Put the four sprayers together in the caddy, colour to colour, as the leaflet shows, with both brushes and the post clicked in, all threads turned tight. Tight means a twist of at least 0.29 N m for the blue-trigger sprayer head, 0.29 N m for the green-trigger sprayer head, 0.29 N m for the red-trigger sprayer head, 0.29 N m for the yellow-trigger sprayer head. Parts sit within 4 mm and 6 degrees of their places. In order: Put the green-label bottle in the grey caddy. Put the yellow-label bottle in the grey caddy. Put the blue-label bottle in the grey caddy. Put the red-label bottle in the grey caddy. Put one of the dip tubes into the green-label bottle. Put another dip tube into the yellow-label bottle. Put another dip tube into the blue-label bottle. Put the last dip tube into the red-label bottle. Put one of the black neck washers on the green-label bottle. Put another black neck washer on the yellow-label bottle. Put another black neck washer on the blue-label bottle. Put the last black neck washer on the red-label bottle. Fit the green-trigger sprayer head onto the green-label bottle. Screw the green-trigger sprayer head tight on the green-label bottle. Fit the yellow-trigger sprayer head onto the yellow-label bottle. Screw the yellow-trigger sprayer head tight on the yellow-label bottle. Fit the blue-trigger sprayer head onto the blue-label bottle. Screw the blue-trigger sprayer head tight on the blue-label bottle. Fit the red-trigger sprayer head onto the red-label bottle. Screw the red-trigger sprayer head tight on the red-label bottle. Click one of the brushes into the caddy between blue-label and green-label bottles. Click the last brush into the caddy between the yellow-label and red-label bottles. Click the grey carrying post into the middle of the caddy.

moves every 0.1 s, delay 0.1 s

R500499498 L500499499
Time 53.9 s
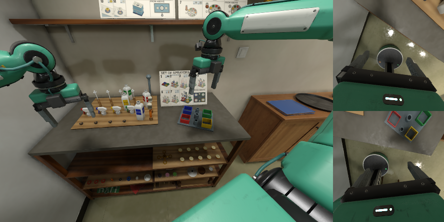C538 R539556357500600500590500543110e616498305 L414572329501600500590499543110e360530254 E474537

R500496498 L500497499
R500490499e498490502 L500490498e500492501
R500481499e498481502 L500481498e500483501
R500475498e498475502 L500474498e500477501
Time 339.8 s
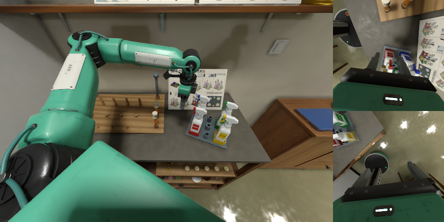C546 R628552271500600500587500451110e629494178 L520599356500600500536500593055e430534360 E529546

L451513505
L451514506500499501500
L452514506
L456513505
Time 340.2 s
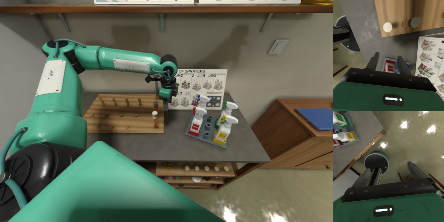C546 R628552271500600500587500451110e629494178 L500605359500600500535500594054e410538355 E529546

L460513504
L467515503
L475517503500499500500
L486515501e489505494
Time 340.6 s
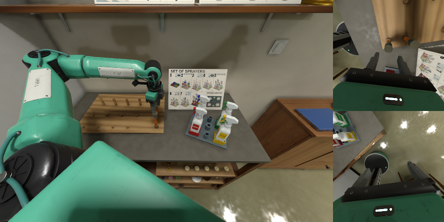C546 R628552271500600500587500451110e629494178 L484611361500600500535500594054e395544348 E529546

L495510500
hold
L500501499
hold
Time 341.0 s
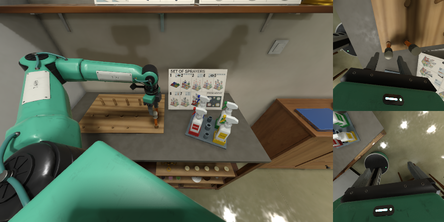C546 R628552271500600500587500451110e629494178 L482615361500600500534500594054e391546346 E529546

hold
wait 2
L501499499
hold
hold
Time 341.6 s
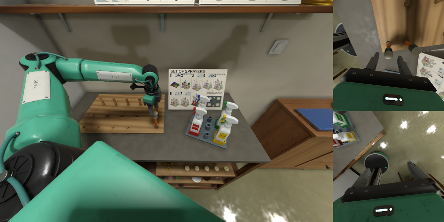C546 R628552271500600500587500451110e629494178 L482615361500600500534500594054e392546347 E529546

hold
L501509499
L503518499
L503520499
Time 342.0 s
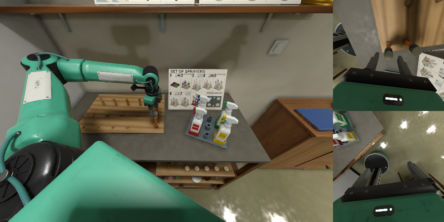C546 R628552271500600500587500451110e629494178 L483617361500600500534500594054e392547347 E529546

L501516499
L500509499
L499502499
hold
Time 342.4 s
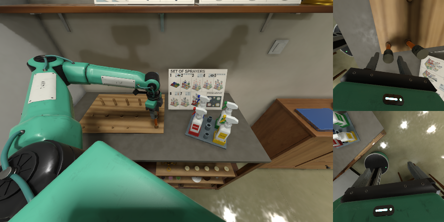C546 R628552271500600500587500451110e629494178 L484623361500600500534500594054e394549348 E529546

L499499499500500500460
L500499499500500500460
L500499499500500500460
L499499499500500500469
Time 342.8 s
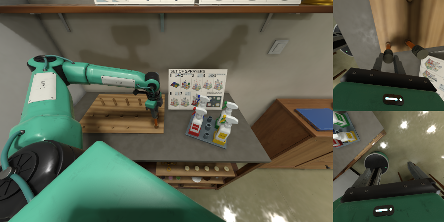C546 R628552271500600500587500451110e629494178 L483623361500600500534500594028e394549348 E529546

hold
hold
hold
L500480499
L502461500e502486499
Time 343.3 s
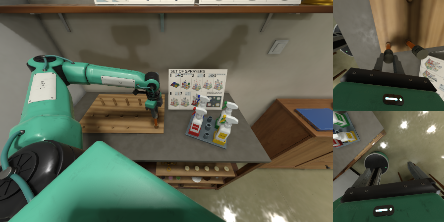C546 R628552271500600500587500451110e629494178 L483623361500600500534500594027e394549348 E529546

L515455502e515481506
L531462505e531481515
L545473509e544482521
L551481512e550484521
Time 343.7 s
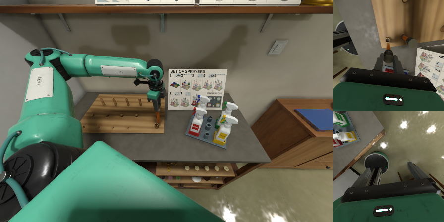C546 R628552271500600500587500451110e630494178 L490608363500600500534500594027e399542351 E529546

L553485512e554488520
L552486511e552489516
L552486511
L551487510
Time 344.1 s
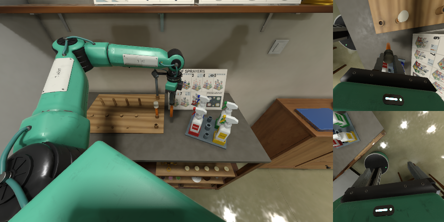C546 R628552271500600500587500451110e629494178 L511601368499600500534501594027e420536358 E529546

L550488509
L548489507
L544493497
L541496487e542497500
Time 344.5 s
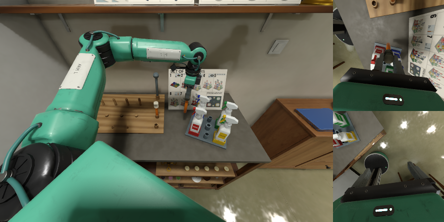C546 R627552271500600500587500451110e629494178 L532596372499600499534501594027e441534361 E529546

L540499481e542496498
L540499480
L540499481
L541500483
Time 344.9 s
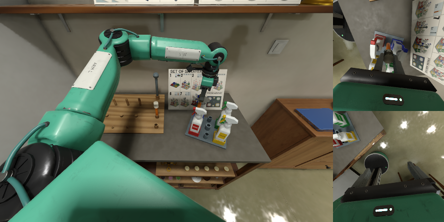C546 R627552271500600500587500451110e629494178 L550596366499600500534500594027e458532360 E529546

L540501489
L536503498
L527505512
L518508523
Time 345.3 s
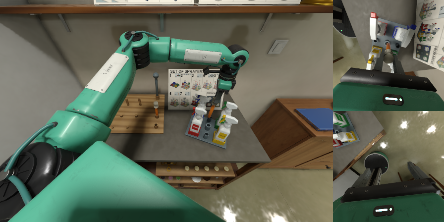C546 R627553271500600500587500451110e628494178 L567596361499600500534500594027e474534357 E529546

L512510528
L510512526
L507516518
L503519509
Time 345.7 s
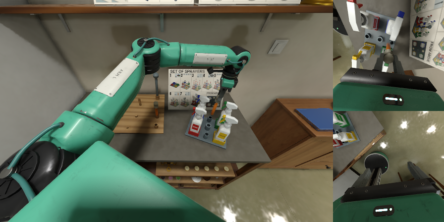C546 R627552271500600500587500451110e628494178 L574601372499600500534501594027e482539356 E529546

L500520503
L498517501
L498510500
L498504500
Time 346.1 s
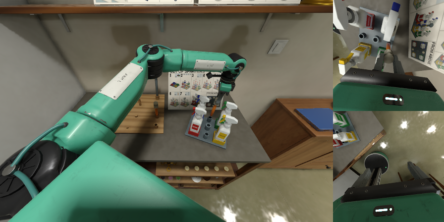C546 R627553271500600500587500451110e628494177 L575609374500600500534500594027e484543356 E529546

hold
hold
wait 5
L498499499
L497499499
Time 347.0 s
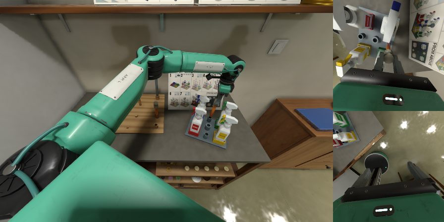C546 R627553271500600500587500451110e628494178 L575610374500600500534500594027e484544356 E529546

hold
L498499500
hold
L499500500
L500504500
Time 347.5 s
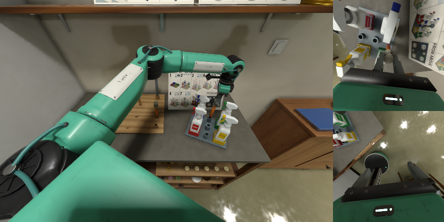C546 R627553271500600500587500451110e628494177 L574610374500600500534500594027e484544356 E529546

L501509501
L500512501
L499512501
L498508499
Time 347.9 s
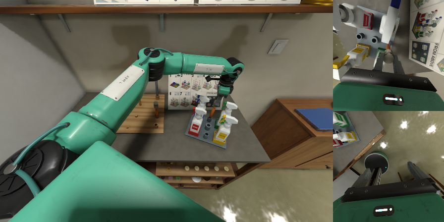C546 R627553271500600500587500451110e628494178 L575614375500600500534500594027e485546356 E529546

hold
hold
L499498500
hold
